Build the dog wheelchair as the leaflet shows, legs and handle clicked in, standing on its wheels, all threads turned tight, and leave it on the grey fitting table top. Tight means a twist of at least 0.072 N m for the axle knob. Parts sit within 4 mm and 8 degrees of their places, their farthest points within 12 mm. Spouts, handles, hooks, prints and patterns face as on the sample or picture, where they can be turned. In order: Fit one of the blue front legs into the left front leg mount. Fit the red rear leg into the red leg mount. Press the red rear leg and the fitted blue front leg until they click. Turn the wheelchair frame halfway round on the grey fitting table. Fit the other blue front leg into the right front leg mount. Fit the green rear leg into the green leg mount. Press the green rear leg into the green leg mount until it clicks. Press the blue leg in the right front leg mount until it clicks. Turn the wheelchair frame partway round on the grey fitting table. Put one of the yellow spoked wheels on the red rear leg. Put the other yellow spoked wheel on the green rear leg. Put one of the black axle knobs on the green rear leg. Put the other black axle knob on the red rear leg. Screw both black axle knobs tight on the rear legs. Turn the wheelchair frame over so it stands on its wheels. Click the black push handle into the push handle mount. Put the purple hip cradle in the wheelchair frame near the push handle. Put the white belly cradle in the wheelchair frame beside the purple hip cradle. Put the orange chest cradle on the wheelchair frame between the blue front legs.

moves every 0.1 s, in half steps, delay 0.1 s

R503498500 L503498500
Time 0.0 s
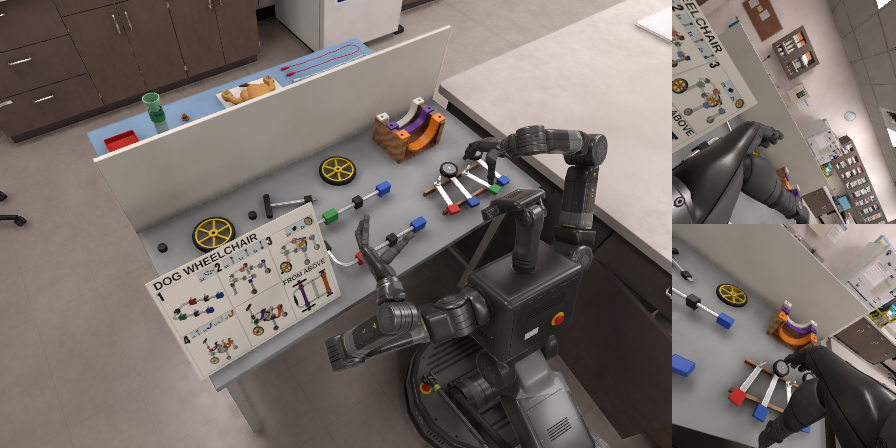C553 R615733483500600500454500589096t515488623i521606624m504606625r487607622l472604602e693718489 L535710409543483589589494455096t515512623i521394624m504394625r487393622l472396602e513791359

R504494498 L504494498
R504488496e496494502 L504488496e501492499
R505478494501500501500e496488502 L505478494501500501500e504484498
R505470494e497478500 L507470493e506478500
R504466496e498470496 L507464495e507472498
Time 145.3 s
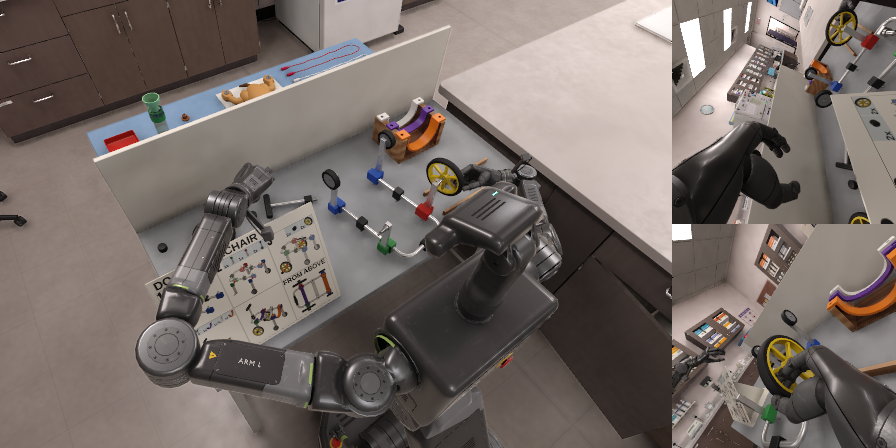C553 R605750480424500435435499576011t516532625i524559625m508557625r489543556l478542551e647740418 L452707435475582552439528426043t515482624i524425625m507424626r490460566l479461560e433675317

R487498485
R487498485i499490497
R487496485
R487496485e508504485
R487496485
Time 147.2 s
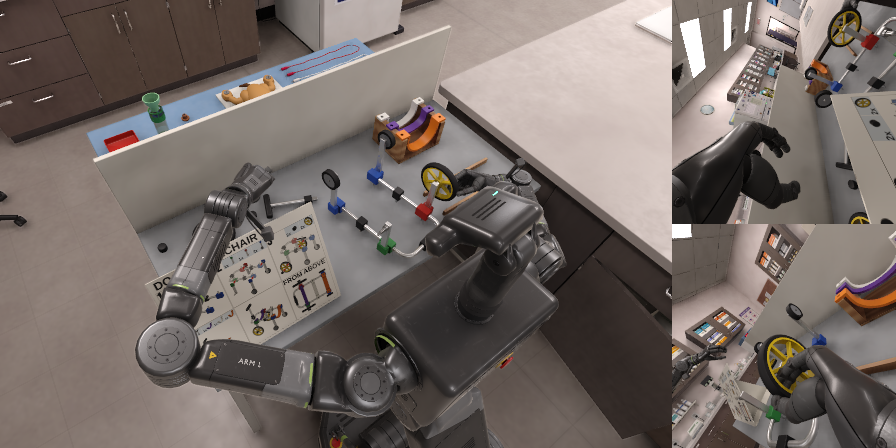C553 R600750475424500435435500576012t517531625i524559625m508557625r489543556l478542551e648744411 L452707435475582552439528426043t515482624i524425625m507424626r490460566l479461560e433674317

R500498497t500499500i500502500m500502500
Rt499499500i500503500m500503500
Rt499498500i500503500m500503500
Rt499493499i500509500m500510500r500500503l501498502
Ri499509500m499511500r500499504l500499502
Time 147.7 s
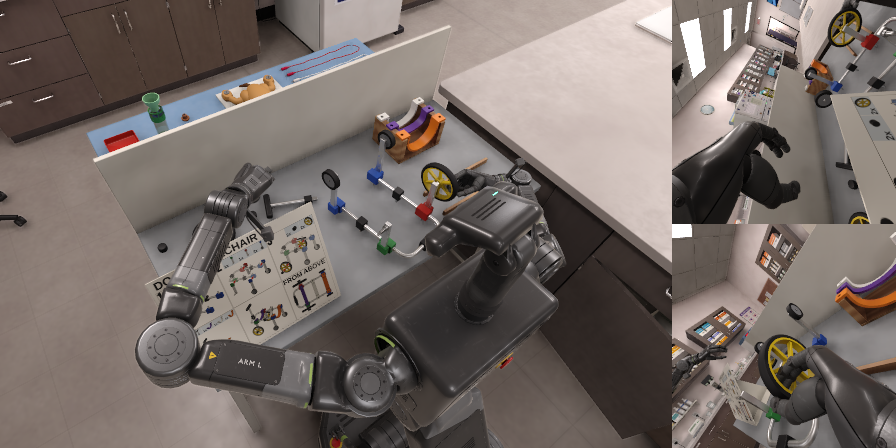C553 R600750475424500435435500576018t516528625i525563626m508560625r489543556l478542551e648744412 L452707435475582552439528426043t515482624i524425625m507424626r490460566l479461560e433674317

Rt499496500i499507500r501498507l501498506
Rt499499500l500500504
Rm499503500r500500504l500499502
Rr500500502l500500502
R504498504r500500502
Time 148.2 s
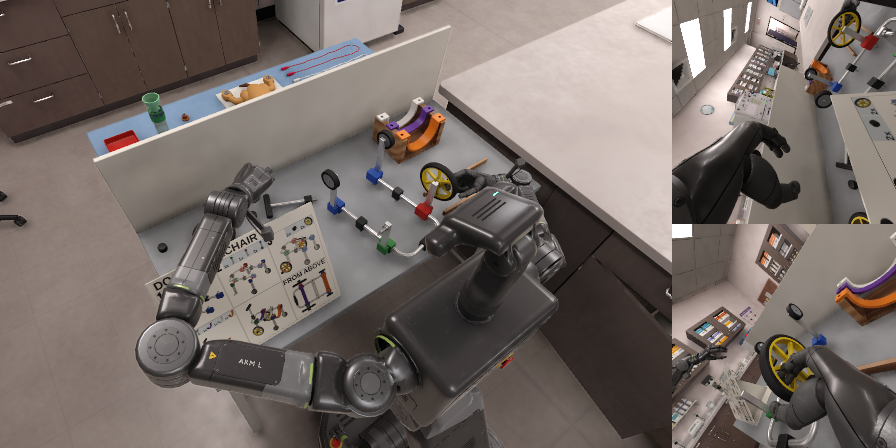C553 R600750475424500435435500576032t515523624i523570626m507570625r490541563l478540556e648744412 L452707435475582552439528426043t515482624i524425625m507424625r490460566l479461560e433674317

R516498515r500500502
R528496528504502498500r500500502l501500502
R534494537507502495500m500499501
R533490532514504491500m500499500
R524488524523506486500m500499500l500499501
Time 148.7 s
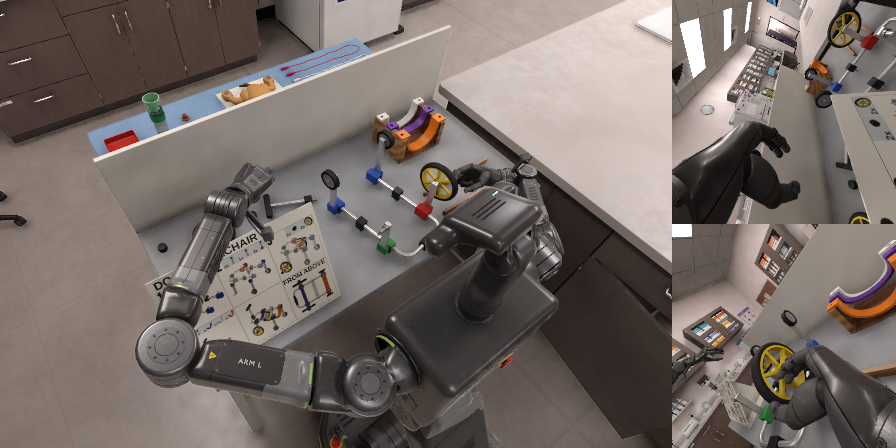C553 R606750482423504436436498577033t515523624i524571626m506571625r490541566l479540559e647740418 L452707435475582552439528426043t515482624i524425625m507424626r490460566l479461560e433674317

R515484513529506483500
R509482508532508480500
R506482505530508479500
R502478504530508479500
R499476501530508479500
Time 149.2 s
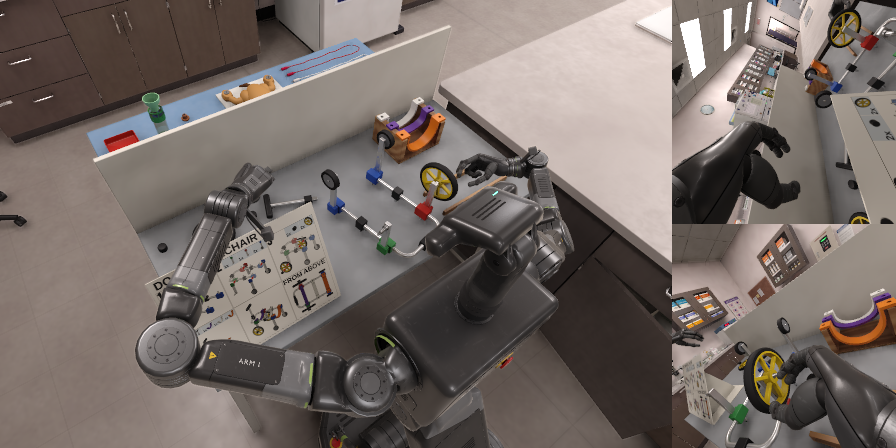C553 R610748486423533446440488579033t515523624i524571626m506571625r490541566l479539560e652735418 L452707435475582552439529426043t515482624i524425625m507424626r490460566l479461560e433675317

R494476500530510479500
R492474500529510480500e528494472
R490470499529510480500
R490468499529508480500
R487464499530508482500
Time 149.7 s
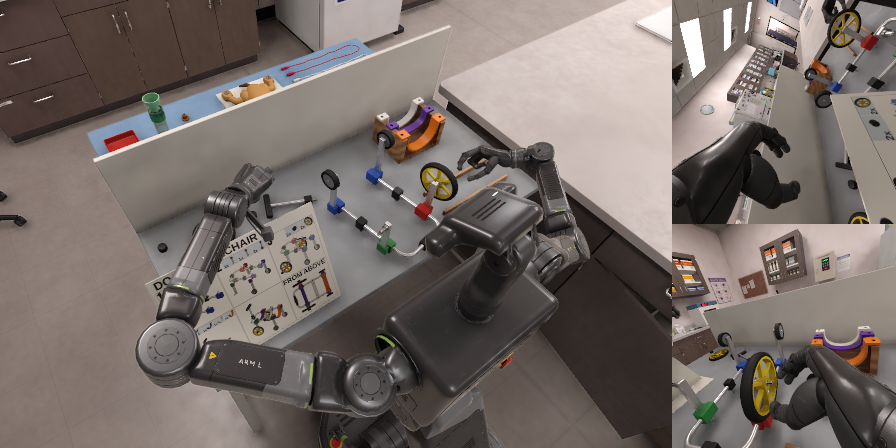C553 R608742488428560466443477579033t515523624i524571626m506571625r490541566l479539560e659734411 L452707435476582552439528426043t515482624i524425625m507424626r490460566l479461560e433675317

R482462499532508480500
R477462498530510479500
R476458497530508479500
R473454494530508482500
R469450493530508482500
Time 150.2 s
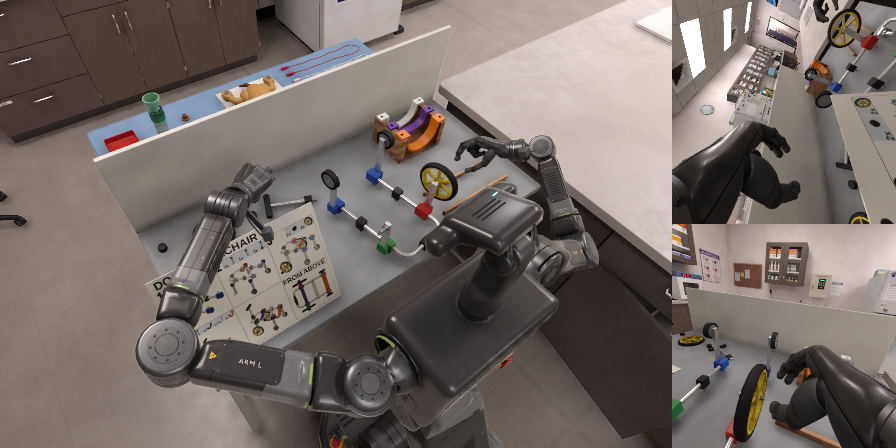C553 R604733489440579491444466575033t515523624i524571626m506571625r490541566l479539560e663733407 L452707435475582552439528426043t515482624i524425625m507424626r490460566l479461560e433675317

R467450492529506480500
R465448487530506479500
R464446486532506480500
R464444483530504482500
R465446482526504480500
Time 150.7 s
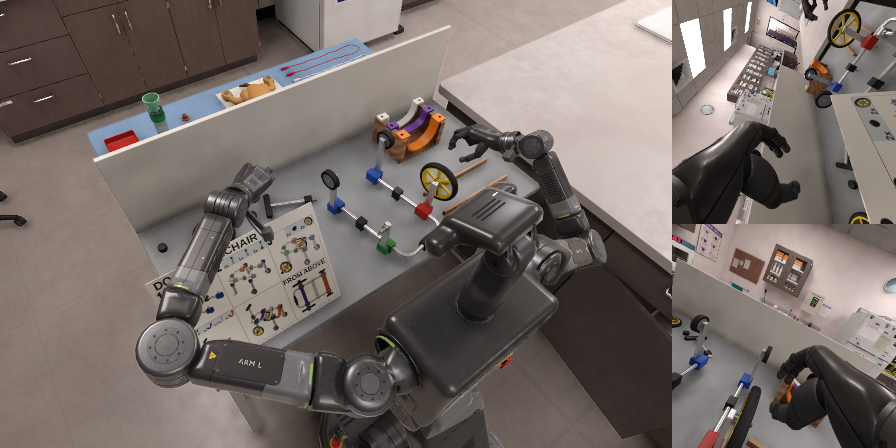C553 R595720487455588518441456567033t515523624i524571626m506571625r490541566l479539560e666729406 L452707435475582552439528426043t515482624i524425625m507424626r490460566l479461560e433675317

R471456484523504483500
R477468487516502488500
R487480491510500492500
hold
hold
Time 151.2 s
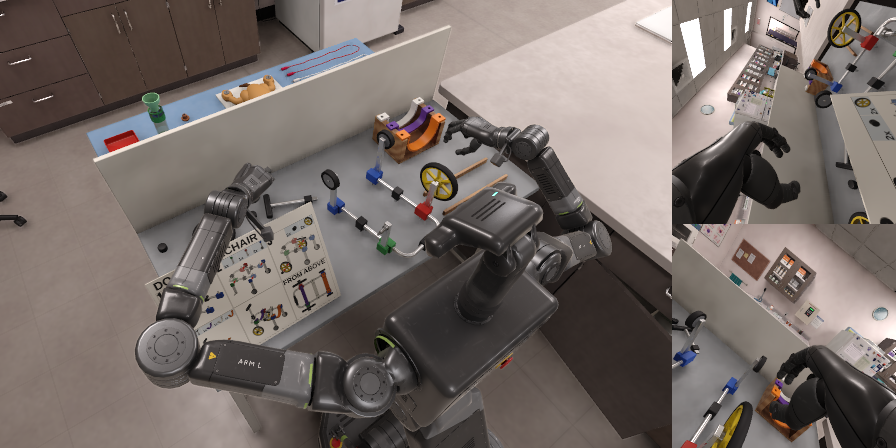C553 R590711485466588533437453561033t515523624i524571626m506571625r490541566l479539560e667724409 L452707435475582552439529426043t515482624i524425625m507424626r490460566l479461560e433675317

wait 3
R499498499
hold
hold
R499498499
B498504495
B495512487
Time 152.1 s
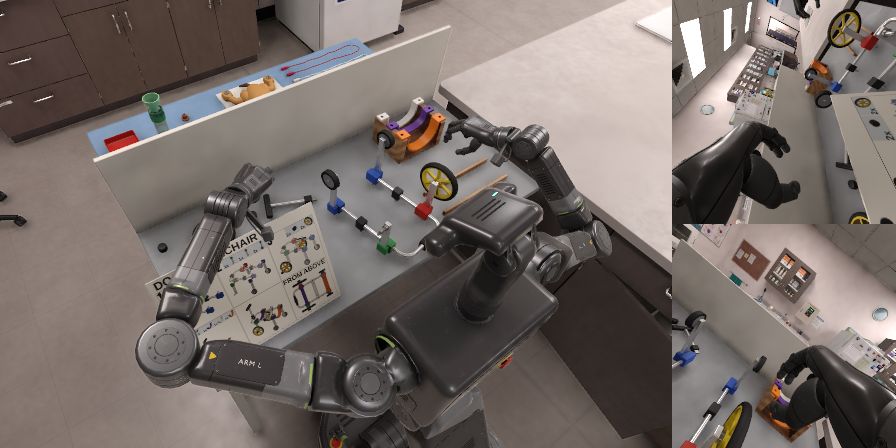C553 R590711485466588533437453561033t515523624i524571626m506571625r490541566l479539560e667724409 L452707435475582552439529426043t515482624i524425625m507424625r490460566l479461560e433675317

B492521477
B490529469
B487537461
B484544453
B483550445
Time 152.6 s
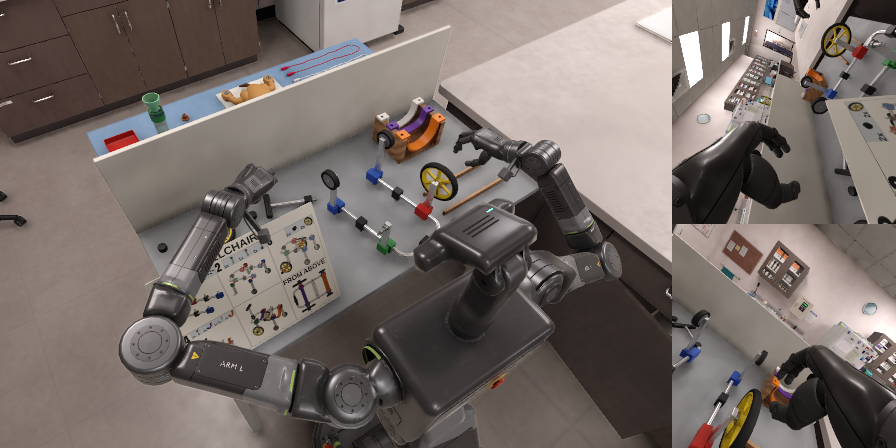C553 R596711471469588536443453567033t515523624i524571626m506571625r490541566l479539560e666724389 L454707434480582554433528432043t515482624i524425625m507424625r490460566l479461560e424675317

B482555440
B480560434
B479564431
B478566428
B478566428
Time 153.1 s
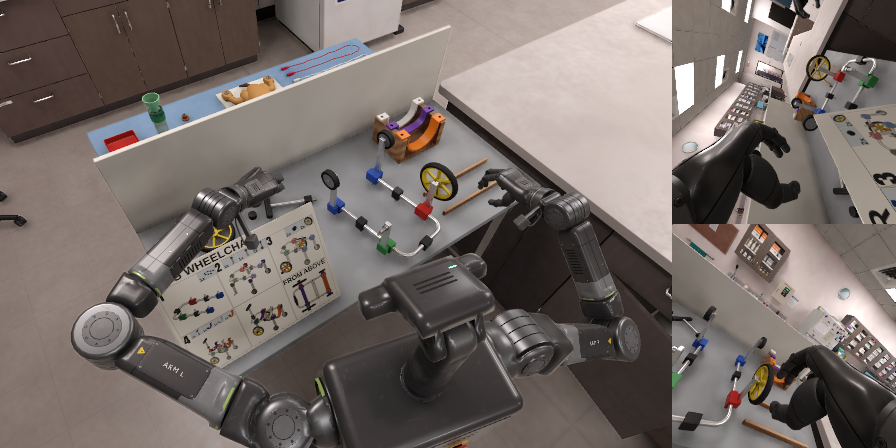C553 R606712434478588542460453578033t515523624i524571626m506571625r490541566l479539560e655724338 L459707431493582557419528449043t515482624i524425625m507424626r490460566l479461560e403675325

B478566429
B479566429
B480563432
B480560435
B482554441
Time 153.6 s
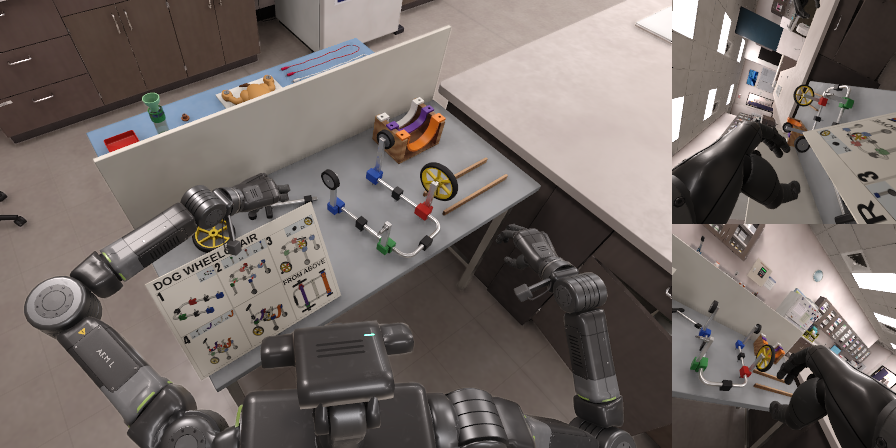C553 R606711390490588547482452586033t515523624i524571626m506571625r490541566l479539560e627724285 L463707425508582557408528473043t515482624i524425625m507424626r490460566l479461560e381675339

B484548447
B485542454
B487534463
B490528470
B493519479
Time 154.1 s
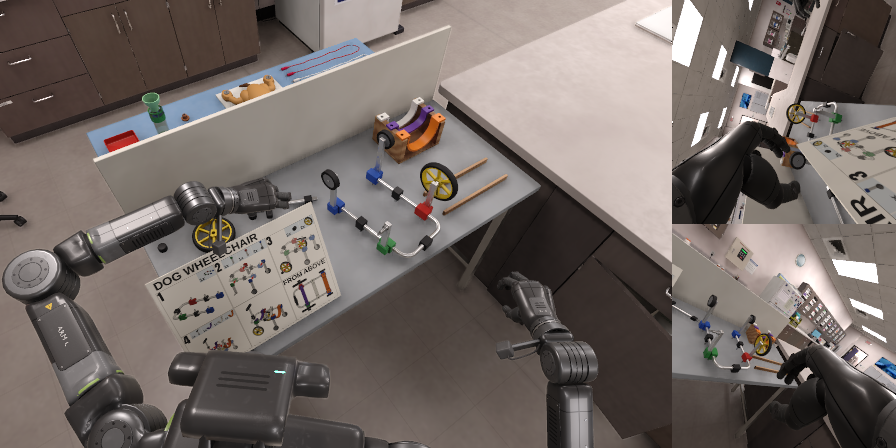C553 R598711360499588547498453588033t515523624i524571626m506571625r490541566l479539560e600724252 L464707421519582554405529490043t515482624i524425625m507424626r490460566l479461560e368675351

B496510489
hold
hold
hold
hold
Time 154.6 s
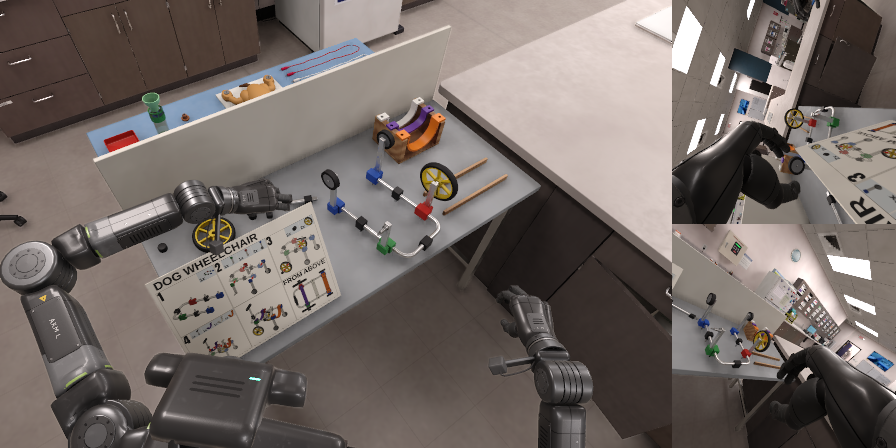C553 R596711354501588547502453588033t515523624i524571626m506571625r490541566l479539560e593724246 L466707421521582553404528494043t515482624i524425625m507424626r490460566l479461560e366675355

hold
hold
L486508509503496494500t500495500i500505500m499505500
L478518521505492488500
L464530537508486483500
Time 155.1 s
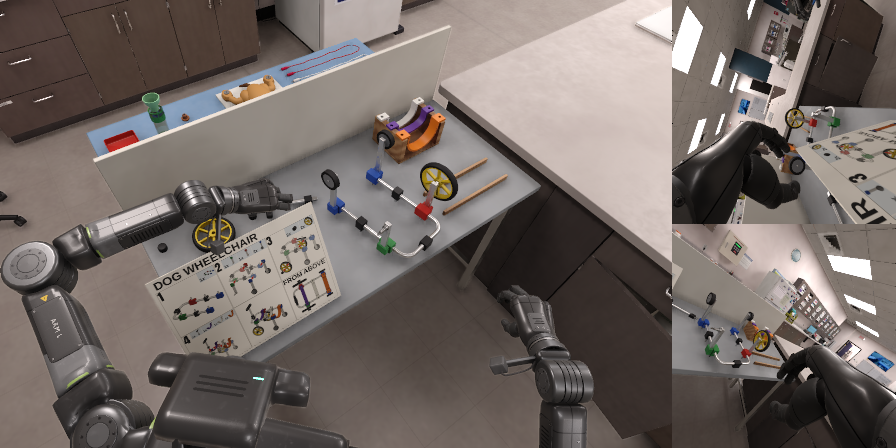C553 R596711354501588547502453588033t515523624i524571626m506571625r490541566l479539560e593724246 L465708422522581554405530493041t515482624i524425625m507425626r490460566l479461560e365675354

L451538548509482478500t500491498i500504499m500504498r500500499l500500499
L443542548506476476500t499499500i500501500m500501500r499500500l501500500
L444538541503472476500t500495499i500503499m500503499r500500499
L449532535499470477500t500503501i500499501m500499501r500500501l500500501
L455526532495470482500
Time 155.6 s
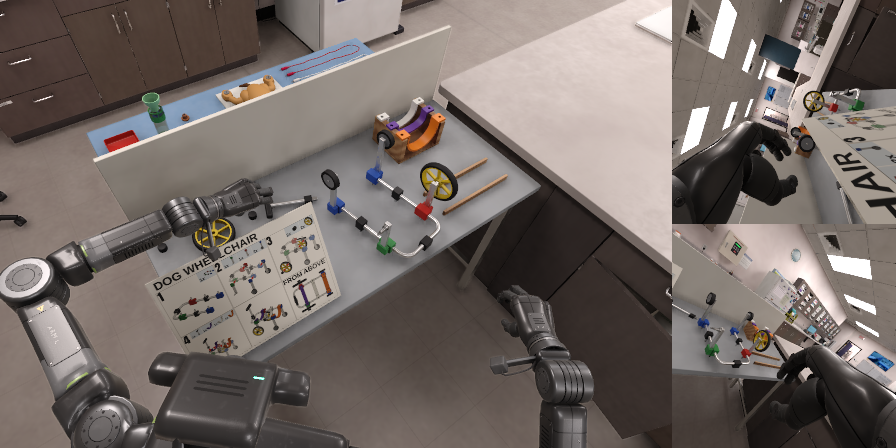C553 R596711354501588547502453588033t515523624i524571626m506571625r490541566l479539560e593724246 L453717433526574563415548478029t515475624i524431625m506431625r490460566l479461559e359685350

L456520530489468485500
L457514526487466488500
L460514520483468490500
L463516517480470492500
L461518516477472495500
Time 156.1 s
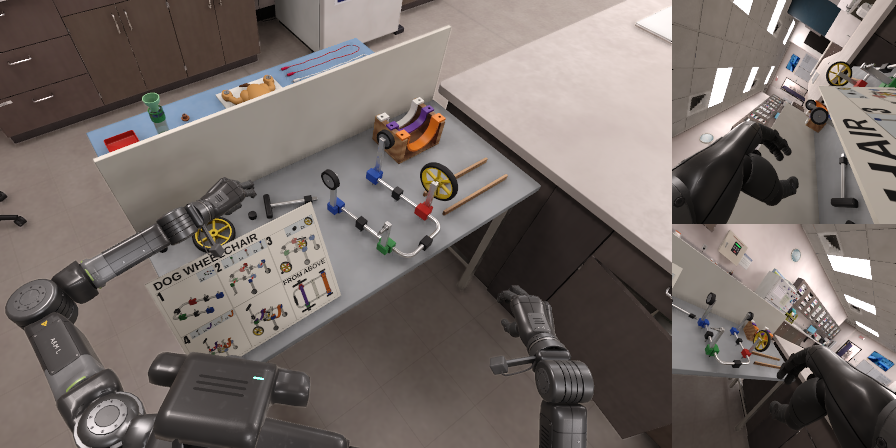C553 R596711354501588547502453588033t515523624i524571626m506571625r490541566l479539560e593724246 L441723440518577561432555450032t515476624i524430626m506430625r490460567l478461560e357700347

L458524513474472496500
L454532512473474497500
L447542511472476499500
L441554508469480499500
L437566507467482500500
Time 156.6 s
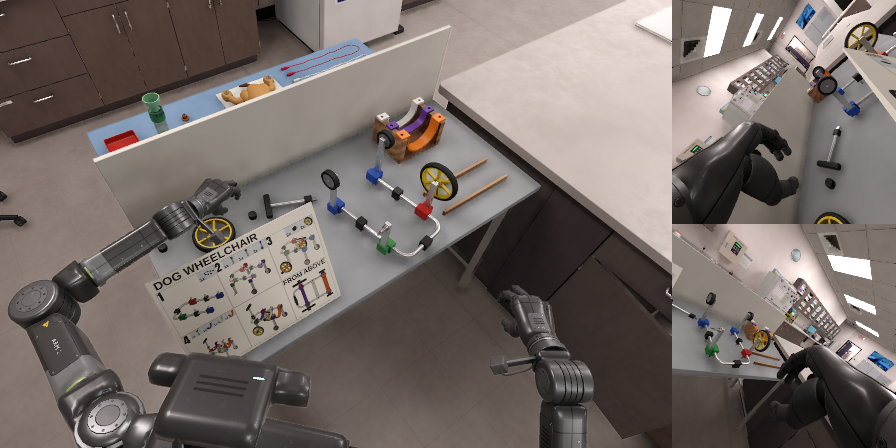C553 R596711354501588547502453588033t515523624i524571626m506571625r490541566l479539560e593724246 L429732443508589544450542424032t515476624i524430626m506430625r490460567l478461560e358700348

L436576504469484501500
L435584503470486503500
L439586501473490503500e506504505
L442588501473492503500e510510507
L445586501476494503500e513518506
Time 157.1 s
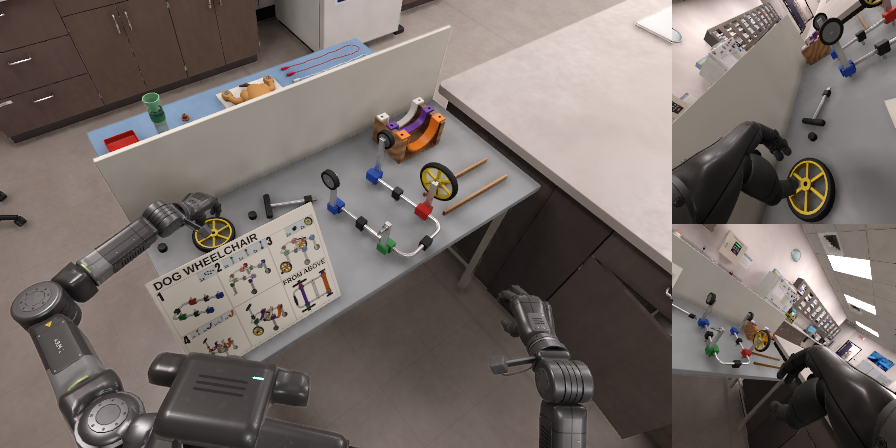C553 R596711354501588547502453588033t515523624i524571626m506571625r490541566l479539560e593724246 L410756443502599515462515409032t515476624i524430626m506430625r490460567l478461560e359702348

L452580499479496502500
L466562499485498502500
L476542500490498502500
L487518499496498502500
L496504499
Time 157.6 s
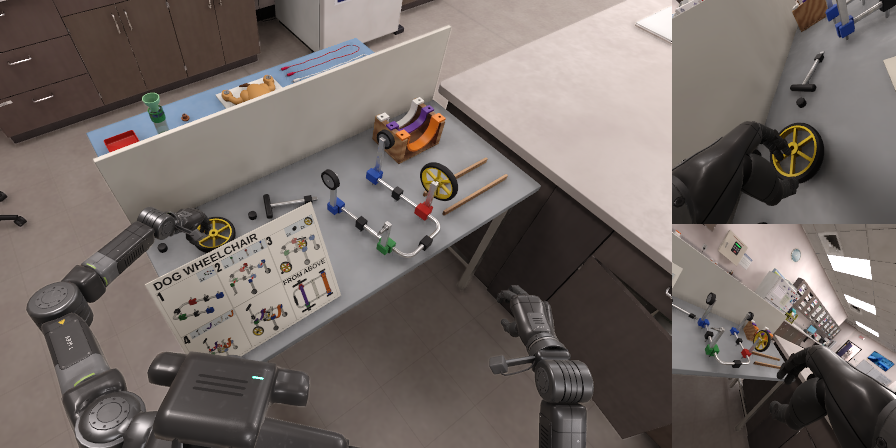C553 R596711354501588547502453588033t515523624i524571626m506571625r490541566l479539560e593724246 L401772442501600501465501407032t515476624i524430626m506430625r490460567l478461560e362707350

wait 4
L500498500
hold
hold
hold
L501512499
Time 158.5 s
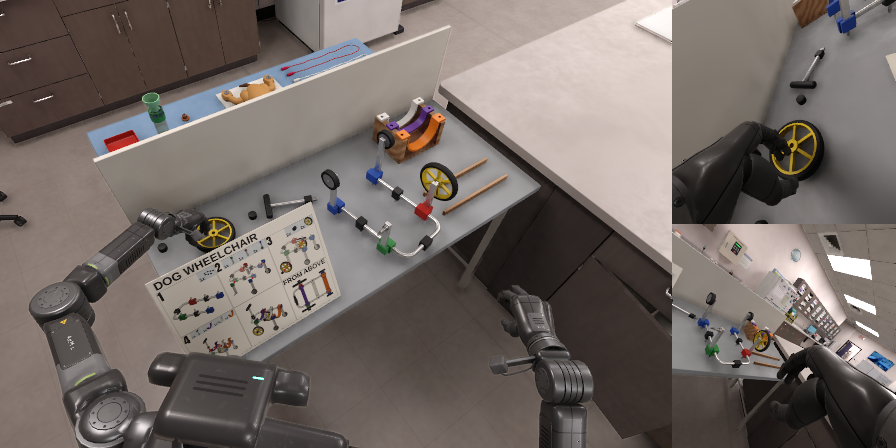C553 R596711354501588547502453588033t515523624i524571626m506571625r490541566l479539560e593724246 L401773443500600500465500406032t515476624i524430626m506430625r490460567l478461560e362707350

L501526499
L501540499
L501544501
L500542500
L499534499
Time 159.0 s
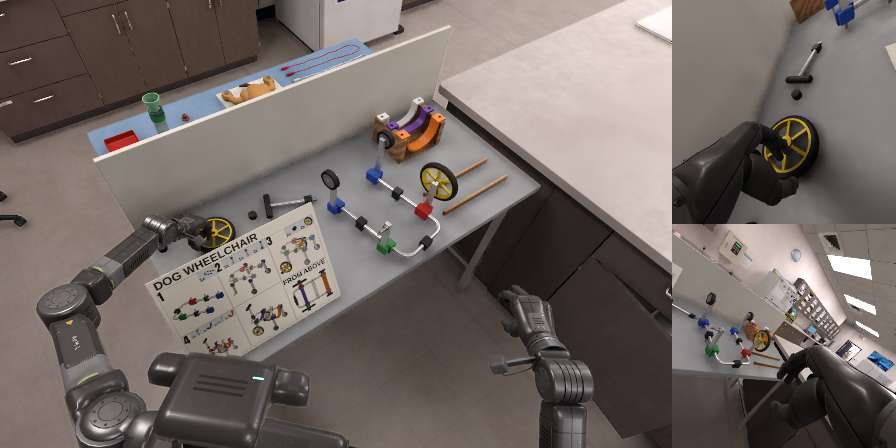C553 R596711354501588547502453588033t515523624i524571626m506571625r490541566l479539560e593724246 L401781442500600500465500406032t515476624i524430626m506430625r490460567l478461560e365710351

L500526500
L499520499
L499512499
L499504499
hold
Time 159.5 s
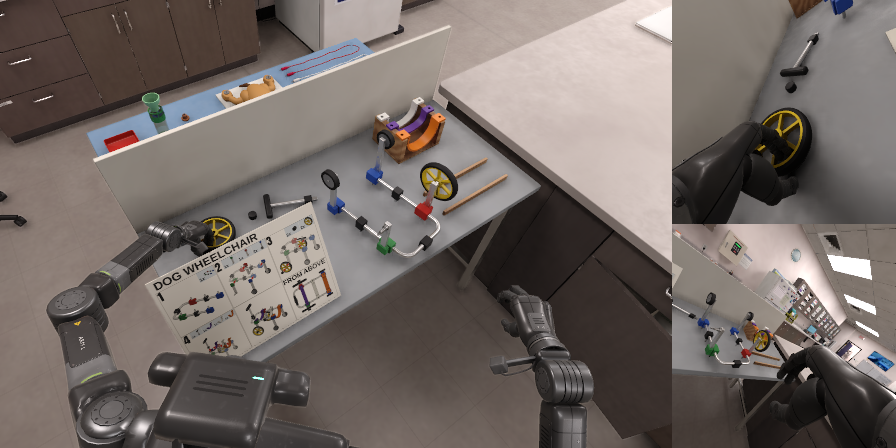C553 R596711354501588547502453588033t515523624i524571626m506571625r490541566l479539560e593724246 L401788442500600500465500406031t515476624i524430626m506430625r490460567l478461560e367714351

Li500499499
Lt500497500i500504500m500503500
Lt500495500i500505500m500505500
Li500504500
Lt500495500i500506500m500505500
Lt500496500i500505500m500505500
Lt500496500i500505500m500505500
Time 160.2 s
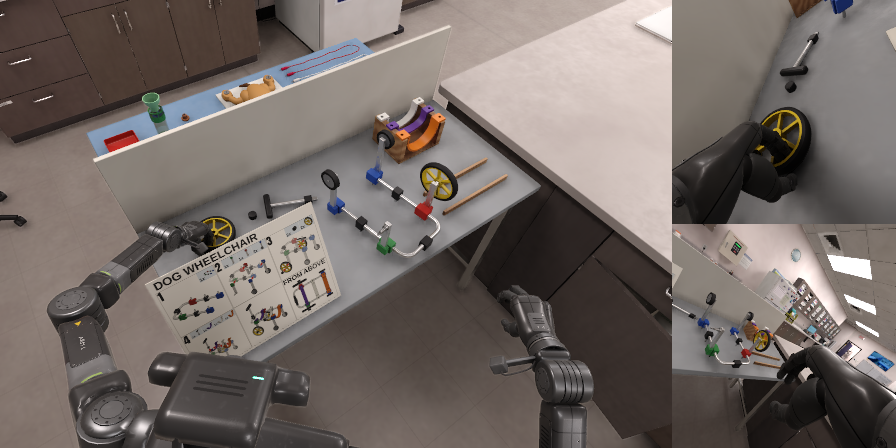C553 R596711354501588547502453588033t515523624i524571626m506571625r490541566l479539560e593724246 L401788442500600500465500406021t515471624i524435625m506435625r490460567l478461560e367714351

Lt499496500i500506500m500505500
Lt499496500i500506500m500505500
Lt500496499i500503499m500502499r500500499
Lt501486495i499506497m500505497r500500497l501499498
Lt503477491i498509495m500508495
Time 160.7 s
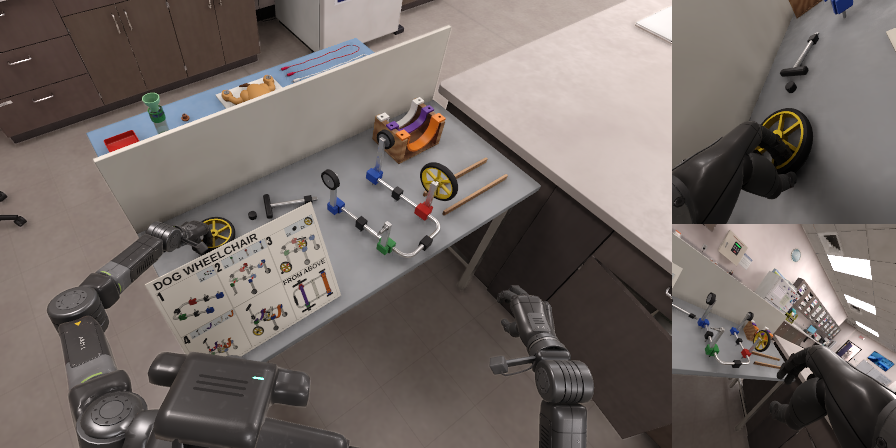C553 R596711354501588547502453588033t515523624i524571626m506571625r490541566l479539560e593724246 L401788443500600500465500406014t515469625i524441626m506441626r490460566l478461560e367714351

Lt503475491i498511496m499510495r500500497l501500497
Li498512496m499511495r500500497l501500497
Lr500500497
Lr500500497l500500498
Lr500500497l500500498
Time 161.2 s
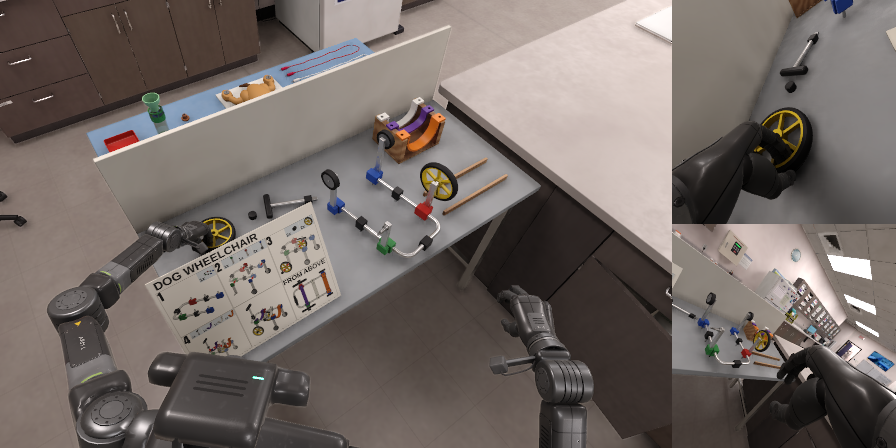C553 R596711354501588547502453588033t515523624i524571626m506571625r490541566l479539560e593724246 L401788442500600500465500406011t515467624i524441625m506440625r490460561l479461555e367714351

hold
L500496500r500499497l500499498
L500480500
L500460500
L500440500501502501500i497513495r499499498l500499498e481468497
L504426501503506506500e483462501
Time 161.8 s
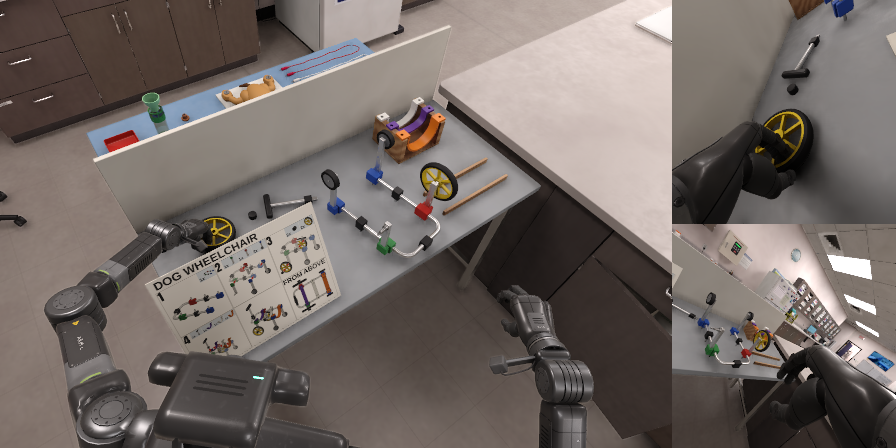C553 R596711354501588547502453588033t515523624i524571626m506571625r490541566l479539560e593724246 L401784443500600500465500406011t515466624i524441626m506440625r490459558l479460553e366712351

L512422505506512514500e490464505
L519426512511518521500t503478491r500498499l500499499e499466510
L526430516511522524500
L531432517514524523500
L535432521515526522500
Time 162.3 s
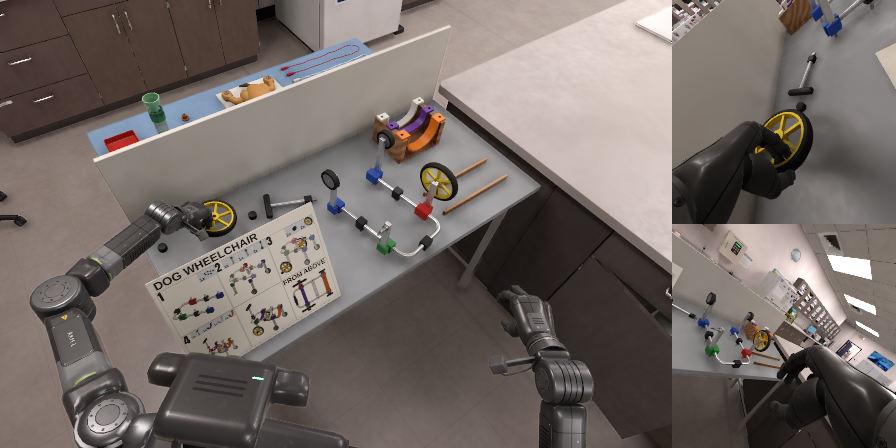C553 R596711354501588547502453588033t515523624i524571626m506571625r490541566l479539560e593724246 L405763446485598509452500413011t515466624i523440626m506440625r490457556l478458551e365702353

L538430527515528519500
L545430528518528516500
L550432529519528515500
L557432530519530512500
L559434527519530509500
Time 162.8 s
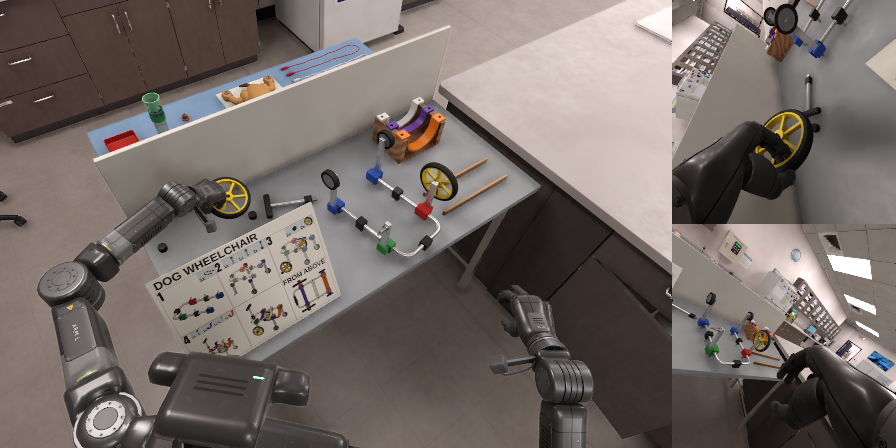C553 R596711354501588547502453588033t515523624i524571626m506571625r490541566l479539560e593724246 L415747453474593527432503426011t515466624i523440626m506440625r490457556l478458551e370697358

L562436524520530508500
L565436524520532508500
L568438521520532505500e533480520
L569440517521530503500
L570444512521530503500
